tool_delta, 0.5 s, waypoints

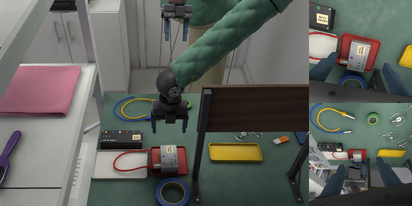R 76 621 1006, -3 85 -53, 97 15 19, 61. L 41 781 681, 0 100 1, 100 0 1, 91. Camera 924, -1 69 72, 100 1 0

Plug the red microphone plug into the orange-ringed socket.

done
